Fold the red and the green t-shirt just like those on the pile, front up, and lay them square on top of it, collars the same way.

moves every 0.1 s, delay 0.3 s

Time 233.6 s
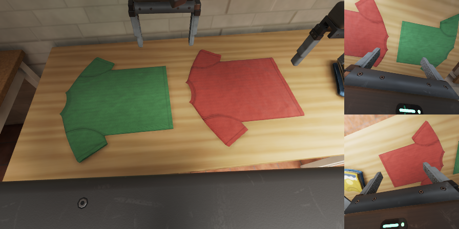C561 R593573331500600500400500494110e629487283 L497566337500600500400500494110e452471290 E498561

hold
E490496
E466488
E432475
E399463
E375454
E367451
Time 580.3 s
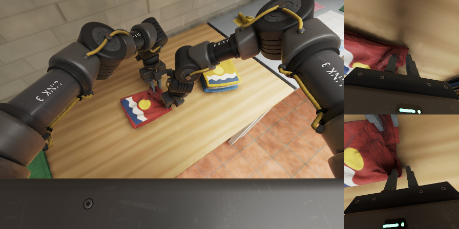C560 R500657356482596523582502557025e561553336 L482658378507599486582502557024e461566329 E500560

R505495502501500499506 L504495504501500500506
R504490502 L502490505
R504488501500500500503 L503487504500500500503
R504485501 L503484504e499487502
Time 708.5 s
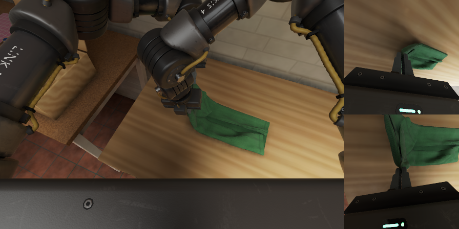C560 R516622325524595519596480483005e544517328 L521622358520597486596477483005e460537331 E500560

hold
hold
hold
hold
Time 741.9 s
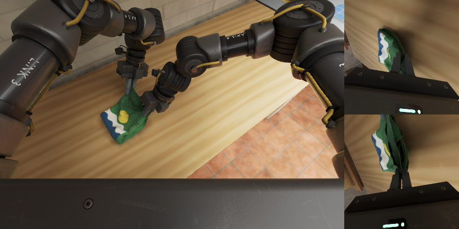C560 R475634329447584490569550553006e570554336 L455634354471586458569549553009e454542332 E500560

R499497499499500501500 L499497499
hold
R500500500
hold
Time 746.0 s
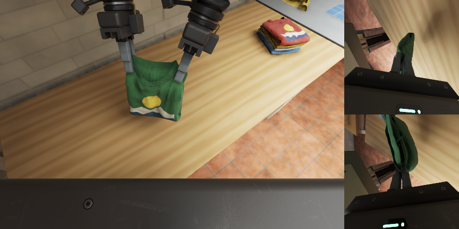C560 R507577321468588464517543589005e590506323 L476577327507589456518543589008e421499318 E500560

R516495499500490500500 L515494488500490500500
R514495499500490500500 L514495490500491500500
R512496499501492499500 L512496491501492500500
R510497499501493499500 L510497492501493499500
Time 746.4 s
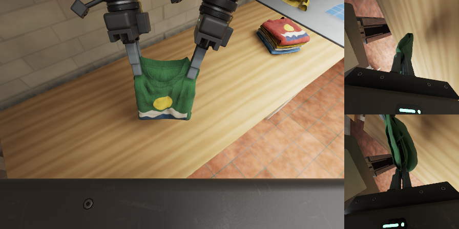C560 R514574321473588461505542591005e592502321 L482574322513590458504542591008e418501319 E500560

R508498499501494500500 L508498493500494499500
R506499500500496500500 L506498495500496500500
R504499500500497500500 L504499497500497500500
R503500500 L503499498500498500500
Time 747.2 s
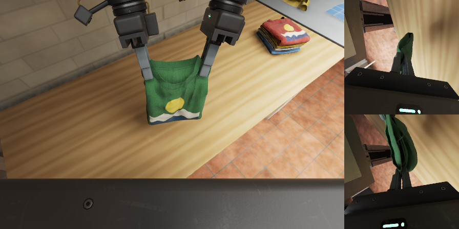C560 R519573321479589459493541591005e592499318 L488572318519590461493541591008e415504320 E500560

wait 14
B500500497
B500500490
B500500480
B500500469
L502500500 B500500460
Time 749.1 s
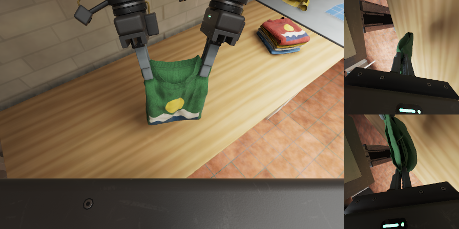C560 R519573321479589459493541591005e593499318 L488572318519590461493541591008e416504320 E500560

B500500451
R502499499 L502500499 B500500443
B500500435
B500500429
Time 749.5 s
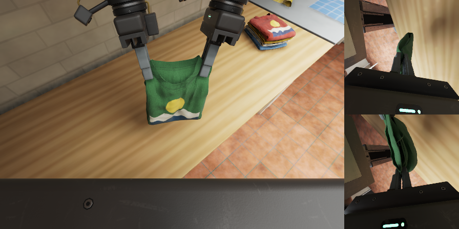C560 R519573321479589459493541591005e594499317 L488573318519590461493541591008e417504321 E500560

B500500425
B500500419
R501500500 B500500418
B500500415
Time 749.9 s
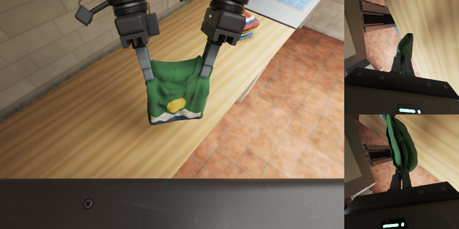C560 R520572321479589459493541591005e596499315 L488573318519590461493541591008e419504322 E500560

B500500415
L501499500500501500500 B500500416
B500500419
L500500499 B500500423
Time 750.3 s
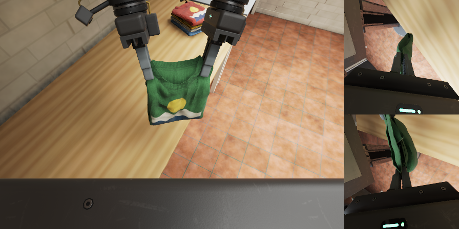C560 R520573321479589459493541591005e596499315 L488573318519590461493541591008e419504322 E500560

B500500426
B500500432
R499500499 B500500439
B500500447
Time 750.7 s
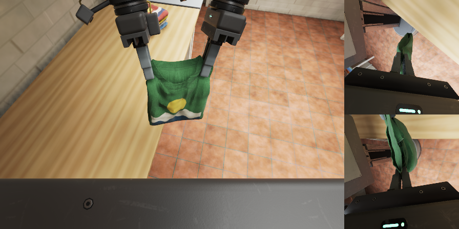C560 R520573321479589459493541591005e595499316 L488573318518590461493541591008e418504322 E500560

L499500500 B500500456
B500500465
L498499500 B500500474
R498499500 B500500485
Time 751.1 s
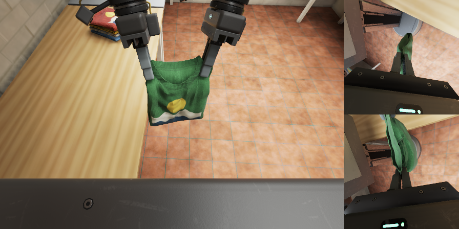C560 R520573321479589459493541591005e594499317 L488573318518590461493541591008e417504321 E500560

L498500499
B504500500
R499500500 L498500500 B509500501
B515500501
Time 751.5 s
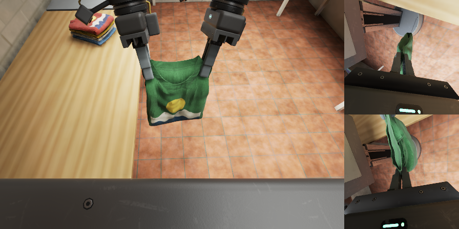C560 R519572321479589459493541591005e592499318 L488572318518590461493541591008e415504320 E500560

L501501503500500500500 B521500501
B528500501
B533500501
L499500501 B537500501
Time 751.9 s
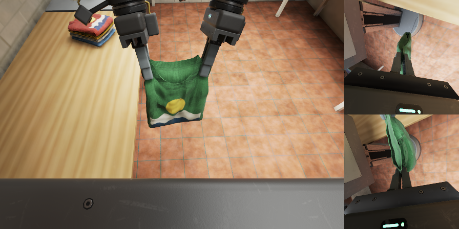C560 R519572321479589459493540591005e593499320 L488572318518590461493541591008e416504322 E500560

B542500501
B548500501
B553500501
B556500501
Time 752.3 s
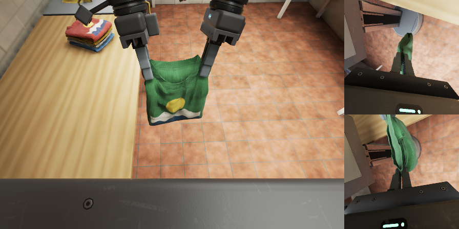C560 R519572321479589459493541591005e592499321 L488573318518590461493541591008e415504322 E500560

B560500501
B565500501
B567500502
B570500502
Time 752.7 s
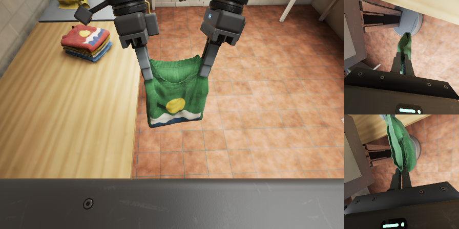C560 R519573321479589459493541591005e592499322 L488573318518590461493541591008e415504323 E500560

B572500502
B573500501
B576500502
B577500502
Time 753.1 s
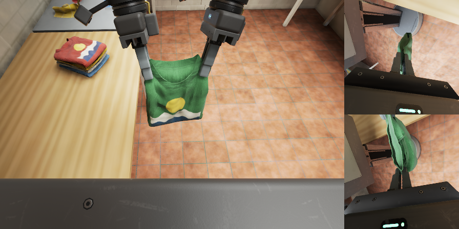C560 R519572321479589459493541591005e592499322 L488573318518590461493541591008e415504323 E500560

B578500502
B578500501
B577500502
B577500502
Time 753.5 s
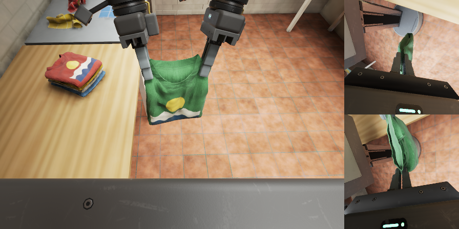C560 R519572321479589459493541591005e592499323 L488572318518590461493541591008e415504324 E500560

B574500502
B573500501
B571500502
B569500502
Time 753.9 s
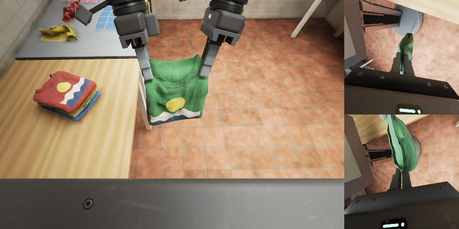C560 R519573321479589459493541591005e592499322 L488573318518590461493541591008e415504323 E500560

B565500501
B562500501
B557500501
B553500501
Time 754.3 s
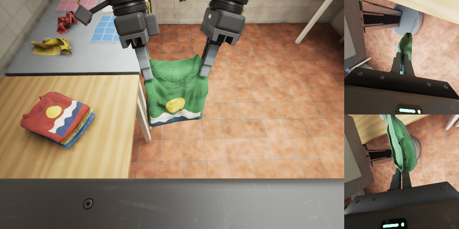C560 R519573321479589459493541591005e592499321 L488573318518590461493541591008e415504323 E500560

B549500501
B544500501
B539500501
B534500501
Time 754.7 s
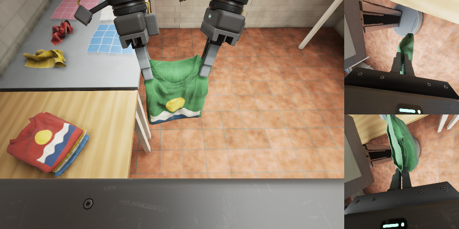C560 R519573321479589459493541591005e592499320 L488573318518590461493541591008e415504322 E500560

B529500501
B523500501
B517500500
B511500500
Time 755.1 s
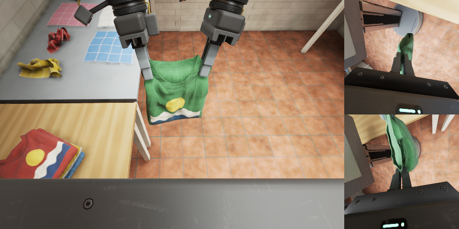C560 R519573321479589459493541591005e592499319 L488573318518590461493541591008e415504321 E500560

B505500500
B501500503
B500500510
B500500519
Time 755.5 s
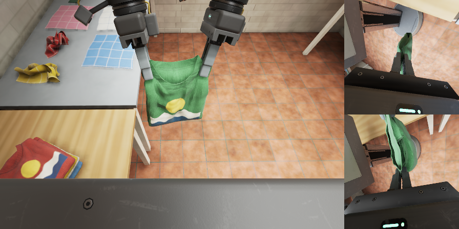C560 R519573321479589459493541591005e592499318 L488573318518590461493541591008e415504319 E500560

B500500529
R498500501 B500500538
R498500500 L498500500 B500500547
B500500555
